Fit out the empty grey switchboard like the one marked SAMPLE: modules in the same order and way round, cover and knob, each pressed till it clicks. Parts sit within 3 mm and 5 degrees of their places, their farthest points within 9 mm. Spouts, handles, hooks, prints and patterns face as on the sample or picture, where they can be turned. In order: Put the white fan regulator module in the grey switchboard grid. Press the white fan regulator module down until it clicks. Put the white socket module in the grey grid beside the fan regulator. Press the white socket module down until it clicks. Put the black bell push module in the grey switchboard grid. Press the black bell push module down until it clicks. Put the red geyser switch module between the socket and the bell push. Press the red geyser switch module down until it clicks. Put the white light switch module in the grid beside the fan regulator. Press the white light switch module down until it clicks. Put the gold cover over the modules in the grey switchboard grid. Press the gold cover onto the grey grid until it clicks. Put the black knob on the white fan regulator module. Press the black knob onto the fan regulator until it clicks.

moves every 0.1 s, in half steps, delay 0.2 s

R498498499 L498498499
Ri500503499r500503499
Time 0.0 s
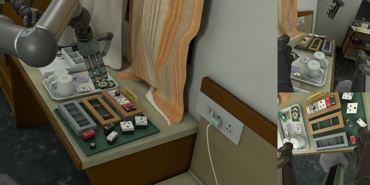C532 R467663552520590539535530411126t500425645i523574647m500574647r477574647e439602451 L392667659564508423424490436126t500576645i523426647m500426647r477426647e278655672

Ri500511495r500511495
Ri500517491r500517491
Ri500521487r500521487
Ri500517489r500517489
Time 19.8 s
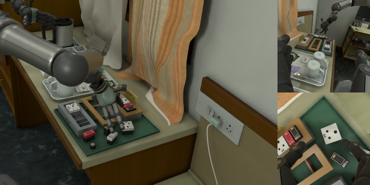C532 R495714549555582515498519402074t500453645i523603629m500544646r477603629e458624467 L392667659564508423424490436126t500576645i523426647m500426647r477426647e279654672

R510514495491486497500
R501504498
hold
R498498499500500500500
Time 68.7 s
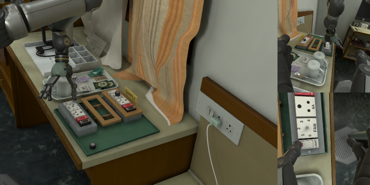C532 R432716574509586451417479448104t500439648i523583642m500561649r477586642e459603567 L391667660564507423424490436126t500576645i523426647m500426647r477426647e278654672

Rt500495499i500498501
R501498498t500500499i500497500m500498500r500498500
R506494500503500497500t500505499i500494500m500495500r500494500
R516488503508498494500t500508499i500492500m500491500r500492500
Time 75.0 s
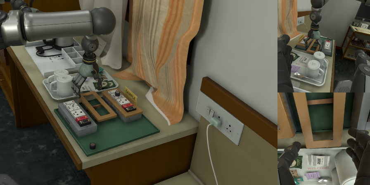C532 R456723603499600500416499447096t500442645i523556647m500556647r477556646e473615539 L391667660564508423424490436126t500576645i523426647m500426647r477426647e278655672

R503504497t500501500i500499500m500499500r500499500
R505508497498502499500
R503514497
R501520498
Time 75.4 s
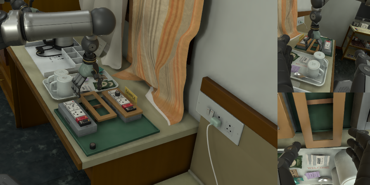C532 R457723602499600500415499447096t500443645i523556647m500556647r477556646e473615538 L391667659564508423424490436126t500576645i523426647m500426647r477426647e278655672

R499522497
R498518499
R500510500
hold
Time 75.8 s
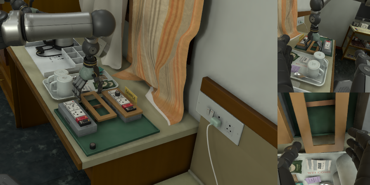C532 R457728602499600499415499447095t500443645i523555647m500556647r477555646e473617540 L391667659564508423424490436126t500576645i523426647m500426647r477426647e278655672

hold
R499498497
Rt500501500i500499500m500498500r500497500
R499500497t500504500i500496500m500495500r500494500
R499502497m500495500
Rt500504500i500495500m500495500r500494500
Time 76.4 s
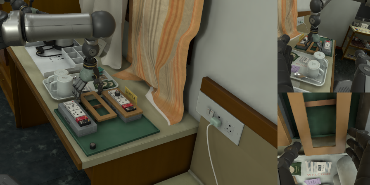C532 R457729602499600499415499447094t500443645i523555647m500555647r477555646e473618540 L391667659564508423424490436126t500576645i523426647m500426647r477426647e278655672

Rt500498500i500495500m500499500r500499500
Rt500499500i500500499r500499500
Rt500514501i500495501m500493501r500493501
Rt500530498i500488500m500485500r500485500
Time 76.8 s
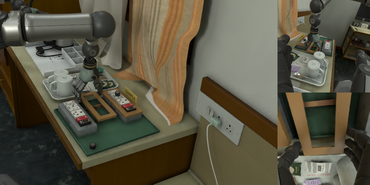C532 R457729602499600499415499447091t500443645i523551646m500552646r477551646e473618540 L391667659564508423424490436126t500576645i523426647m500426647r477426647e278655672

Rt500539495i500482500m500480499r500480499
Ri500482500m500480499r500480499
Rt500538494i500479499m500478499r500477499
hold
Ri500480499
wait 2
R500494500
R498486499
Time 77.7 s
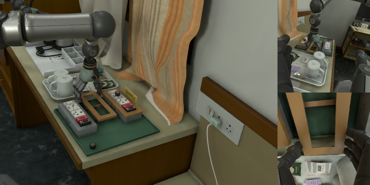C532 R457729602499600499415499447085t500447645i523550647m500550647r477549647e473618540 L391667659564508423424490436126t500576645i523426647m500426647r477426647e278655672

R496468494
R491454489
R478448472
R461452451
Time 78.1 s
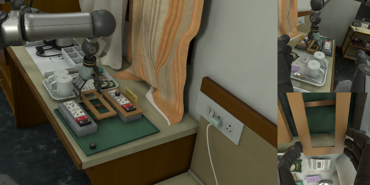C532 R457725602499600500415499447085t500447645i523550647m500550647r477549647e473617539 L391667660564508423424490436126t500576645i523426647m500426647r477426647e278655672

R447468432e507484454
R437486422499498502500e504492457
R440502426
R450510435
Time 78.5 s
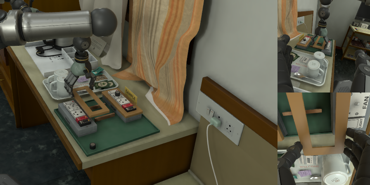C532 R448716590499600500415499447085t500447645i523550647m500550647r477549647e474612530 L391666659564507423424490436126t500576645i523426647m500426647r477426647e278654672

R468510458498500499500
R482508479
R492504493
R497500497
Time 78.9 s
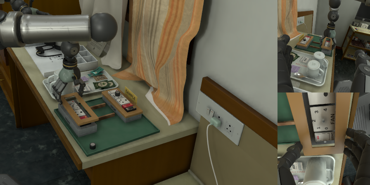C532 R439718579499600500415499447085t500447645i523550647m500550647r477549647e475614523 L391667659564508423424490436126t500576645i523426647m500426647r477426647e278655672

hold
hold
R501500498
R500506500500498500500
R498510499
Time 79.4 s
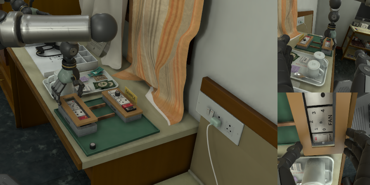C532 R438719578499600499415498447085t500447645i523550647m500550647r477549647e475614523 L391667659564508423424490436126t500576645i523426647m500426647r477426647e278655672

R499510497
R501508498
R501508498
R499510497
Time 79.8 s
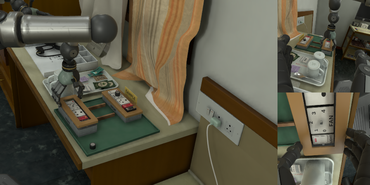C532 R438721578498600499416498446085t500447645i523550647m500550647r477549647e475615523 L391667659564508423424490436126t500576645i523426647m500426647r477426647e278655672

R499510497
R498508499
R500508500
R500510500
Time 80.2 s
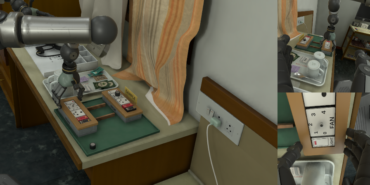C532 R438723578499600499416498446085t500447645i523550647m500550647r477549647e475617524 L391667659564508423424490436126t500576645i523426647m500426647r477426647e278655672

R501510498
R501506498
R501502498
hold
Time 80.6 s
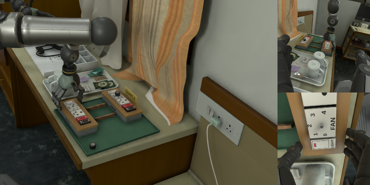C532 R438726578498600499416498446085t500447645i523550647m500550647r477549647e475618524 L391667659564508423424490436126t500576645i523426647m500426647r477426647e278655672

hold
Rt500520499i500490500m500489500r500489500
R500498500t500499500i500500501m500500501r500500501
Ri500501500m500501500r500501500
hold
R499498497t500499500i500500499m500500499r500500499
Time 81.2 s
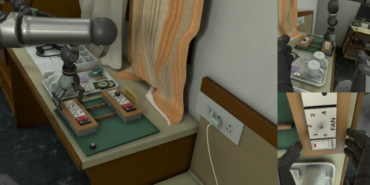C532 R438726578499600499416498446088t500446645i523552647m500551647r477551647e475618524 L391667659564508423424490436126t500576645i523426647m500426647r477426647e278655672

Ri500501500m500501500r500501500
Rt500495500i500504500m500504500r500504500
Rt500494500i500506500m500506500r500506500
R501492496t500496500i500504500m500504500r500504500
R502486494501500498500t500499500i500501500m500501500r500501500
R501482492t500501500
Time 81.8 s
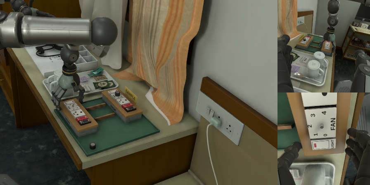C532 R438726578499600499416498446096t500442645i523556647m500555647r477555647e475618524 L391667659564508423424490436126t500576645i523426647m500426647r477426647e278655672

R501480492503500499500e499486491
Rt500501500
R499494497
hold
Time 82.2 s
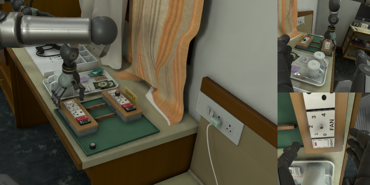C532 R439722577500600500416500446098t500441645i523557647m500557647r477557646e475616522 L391667659564508423424490436126t500576645i523426647m500426647r477426647e278655672

hold
R506500489t500502500i500499500m500498500r500498500
R514502475t500505500i500495500m500495500r500494500
R525502456t500508500i500492500m500492500r500491500
R536500440t500511500i500489500m500490500r500489500
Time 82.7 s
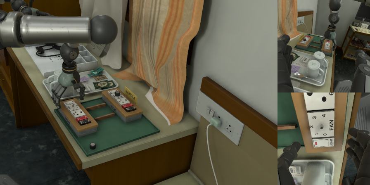C532 R439722576500600500416500446097t500442645i523557647m500556647r477556646e475616521 L391667660564507423424490436126t500576645i523426647m500426647r477426647e278655672

R536500440t500509500i500489500m500489500r500489500
R531500449t500507500i500488500m500489500r500495500
R519498466t500505500i500495500m500495500r500495500
R508500484501500498500t500506500i500495500m500495500r500495500
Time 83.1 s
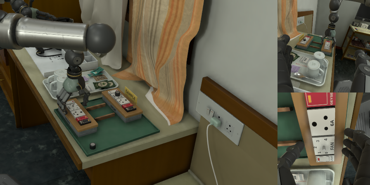C532 R446722565500600500416500446078t500451645i523546647m500546647r477545646e474617505 L391667659564508423424490436126t500576645i523426647m500426647r477426647e278655672

R501504496t500496500i500499500m500499500r500499500
R501510498t500505500i500494500m500494500r500495500
R499512497t500501500i500499500m500499500r500499500e503496511
R499512497t500504500i500499500r500498500e503498511
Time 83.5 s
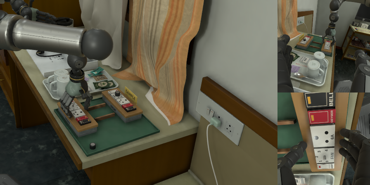C532 R449723561500600501416500446067t500455645i523540647m500540647r477540646e473618498 L391667659564508423424490436126t500576645i523426647m500426647r477426647e278655672

R500518500t500503500i500498500m500499500r500498500e503508511
R500522500t500510499i500494500m500495500r500494500e503520505
R503526499t500517498i500491500m500492500r500491500e503522499
R503530499e501520498
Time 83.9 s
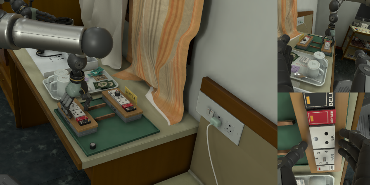C532 R449724561500600499416499446064t500457645i523538646m500538646r477538646e473618500 L391667659564507423424490436126t500576645i523426647m500426647r477426647e278654672

R503532499t500513498r500492500
R501530498t500511499i500493500r500493500
R501522498t500510499m500493500
R501512498t500509499i500494500m500494500r500494500
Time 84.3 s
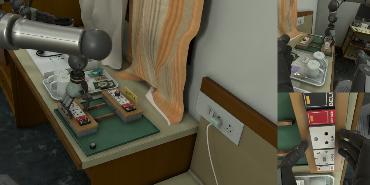C532 R449724561499600499416498446062t500458645i523538645m500538646r477538646e473619499 L391667659564507423424490436126t500576645i523426647m500426647r477426647e279654672

R501498498t500508499r500495500
R501484498t500507500i500495501m500495500
R497476497t500503500i500498501m500499501r500499500
R495476496t500498501i500505501m500505501r500505501
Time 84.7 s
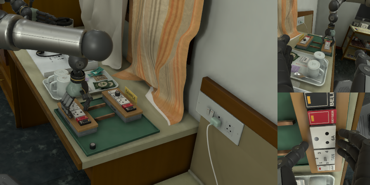C532 R450724561499600499416499446057t500460644i523535645m500535646r477535646e473620499 L392667660564508423424489436126t500576645i523426647m500426647r477426647e279654672

R497486497
hold
hold
hold
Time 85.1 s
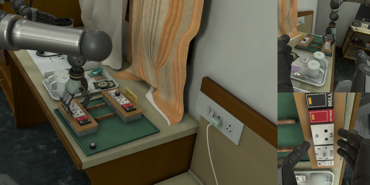C532 R449720560500600500416500446057t500462645i523537647m500536647r477537647e472619496 L391666659564508423424490436126t500576645i523426647m500426647r477426647e278654672

Rt500496501i500506501m500504501r500506501
Rt500486503i500523501m500514502r500521501
Rt500475503i500544495m500526502r500540496
Rt500471500i500550487m500530499r500547489
